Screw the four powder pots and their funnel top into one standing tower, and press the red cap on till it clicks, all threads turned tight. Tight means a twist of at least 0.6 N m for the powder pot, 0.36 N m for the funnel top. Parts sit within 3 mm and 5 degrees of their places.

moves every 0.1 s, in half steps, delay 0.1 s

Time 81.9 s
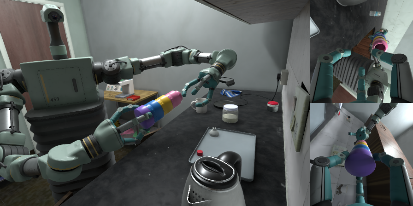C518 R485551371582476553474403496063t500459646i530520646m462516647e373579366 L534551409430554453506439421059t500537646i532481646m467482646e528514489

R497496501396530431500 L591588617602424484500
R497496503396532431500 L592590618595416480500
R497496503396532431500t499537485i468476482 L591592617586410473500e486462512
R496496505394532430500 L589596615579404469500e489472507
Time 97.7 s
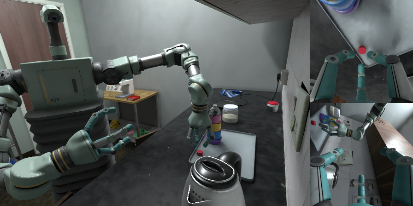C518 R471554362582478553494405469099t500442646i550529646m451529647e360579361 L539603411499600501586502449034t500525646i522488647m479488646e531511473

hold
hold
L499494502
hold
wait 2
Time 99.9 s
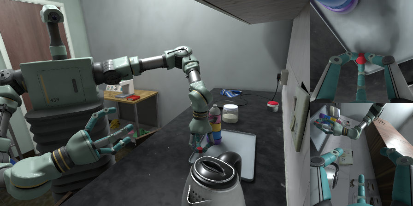C518 R471554362582478553494405469099t500442646i550529646m451529647e360579361 L540609411500600500587500451018t500517646i514492646m485491645e532514471

L497378503t500477487i471517479m528517480e489448522
L498358506t500475484i468519474m531519475
L500342506t500472482i464521470m534521471
L506334513t500470480i463521467m536522468
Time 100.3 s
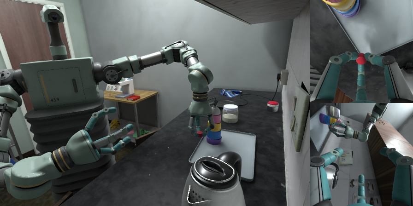C518 R471554362582478553494405469099t500442646i550529646m451529647e360579361 L540587411500600500587500451018t500517645i515492646m485491645e530507477

L521346528
L553382559
L581424589
L601464610
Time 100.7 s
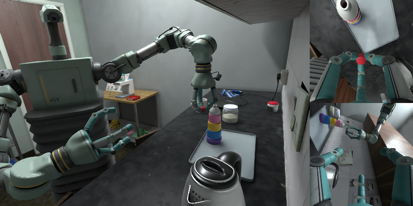C518 R471554362582478553494405469099t500442646i550529646m451529647e360579361 L546562417500600500587500451017t500516645i514492646m485491645e524491482

L599490610
L576512585
L546522553503500499500
L517518524
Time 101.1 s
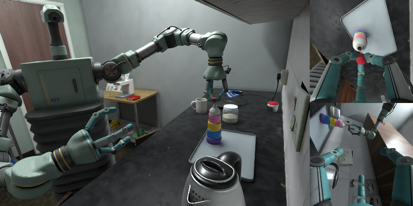C518 R471554362582478553494405470099t500442646i550529646m451529647e360579361 L563562435499600499587501451017t500516645i514492646m485491645e521489490

Lt500473483i466520472m533520473
Lt500478488i472517480m527517481
Lt500479488
L497498501
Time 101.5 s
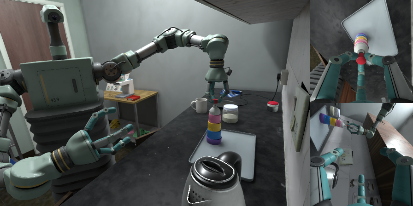C518 R471554362582478553494405469099t500442646i550529646m451529647e360579361 L564563436499600500587501451018t500517645i515492646m485491645e521490490

L497500501
L499506502
L499512502499500497500
L497516503
L497516503
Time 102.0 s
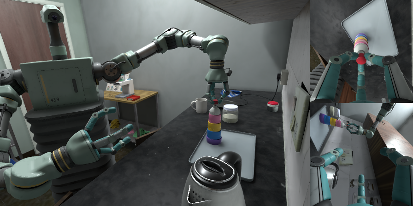C518 R471554362582478553494405469099t500442646i550529646m451529647e360579361 L564565436500600500587500451018t500517645i515492646m485491645e521490490

L497516503
L497518501
L497520501
L497520501
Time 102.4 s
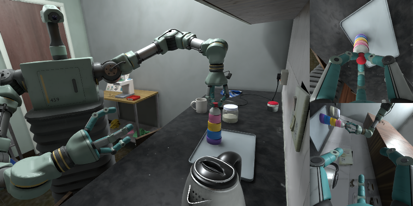C518 R471554362582478553494405469099t500442646i550529646m451529647e360579361 L564568436500600500587500451018t500517645i515492646m485491645e522492491

L497520503t500477487i471516479m527518479
L497522503t500474484i467518475m531520475
Lt500471481i464520470m534521471
Lt500470480i463521467m536521469
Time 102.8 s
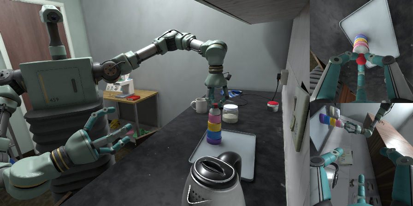C518 R470554362582478553494405469099t500442646i550529646m451529647e360579361 L564569436501600499587498451017t500517645i515492645m485491645e522493491

L499520502501500503500
L497520501
hold
L497522503
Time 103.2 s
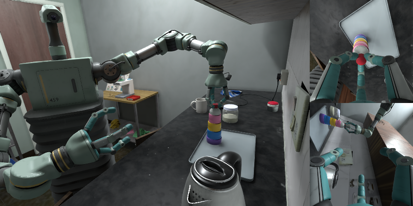C518 R470554362582478553494405469099t500442646i550529646m451529647e360579361 L564569436501600499587499451017t500516645i514492645m486491645e522493490

L497526503
L497530503
L497534503
L497536503
hold
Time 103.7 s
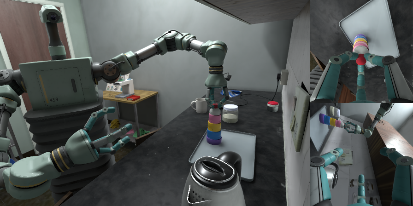C518 R470554362582478553494405469099t500442646i550529646m451529647e360579361 L564570436501600499587498452017t500516645i514492645m486491645e522494491

hold
L499520502
L499506502t500477486i470517478m528517479
L499500502t500492497i488507495m511507495
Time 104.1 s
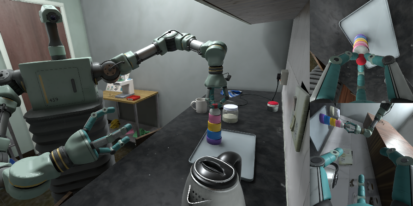C518 R470554362582478553494405469099t500442646i550529646m451529647e360579361 L564570436501600499587499451017t500516645i515492645m486491644e522494490

L497496503t500501500i500500501m500500501
L497496503t500502500i501499500m499499500
L495494503t500503499i502499499m498499499
L495482503t500503499i502498499m497499499
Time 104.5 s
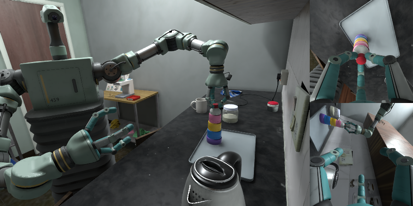C518 R471554362582478553494405469099t500442646i550529646m451529647e360579361 L564569436500600500587500451022t500519645i517491646m484489645e522493490

L492466504t500512501i510494500m490495501
L476446517i510494501m489495502
L454440532i508495501m492496501e470462535
L430448547
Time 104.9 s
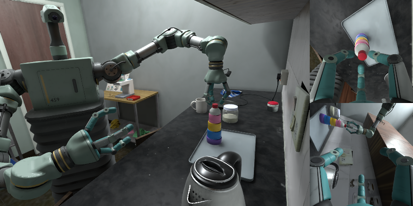C518 R471554362582478553494405469099t500442646i550529646m451529647e360579361 L563564437500600500587500451042t500529646i525486646m475485646e521490491

L419466556m499500500
L427482550
L445492539
L471496520
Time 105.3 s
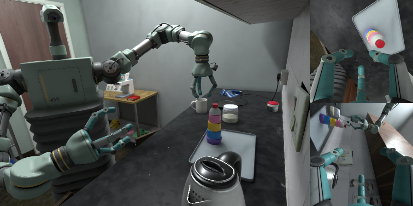C518 R470554362582478553494405470099t500442646i550529646m451529647e360579361 L550558446501600500587499451046t500531646i527484646m473484646e512482502

hold
hold
hold
hold
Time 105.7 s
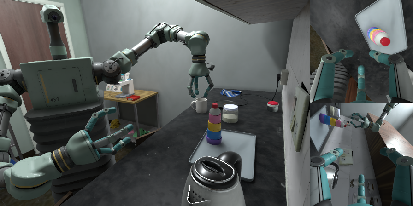C518 R471554362582478553494405469099t500442646i550529646m451529647e360579361 L548558447500600500587500451046t500531646i527484646m473485646e510481505

hold
hold
hold
hold
hold
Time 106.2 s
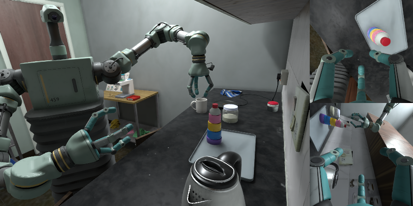C518 R471554362582478553494405469099t500442646i550529646m451529647e360579361 L548558447500600500587500451046t500531646i527484646m473485646e509481505

hold
hold
hold
hold
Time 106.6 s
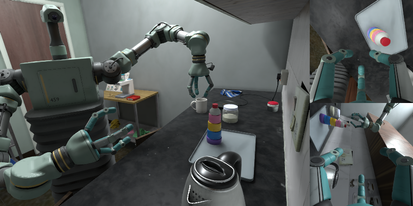C518 R471554362582478553494405469099t500442646i550529646m451529647e360579361 L548558447500600500587500451046t500531646i527484646m473485646e510481505

done
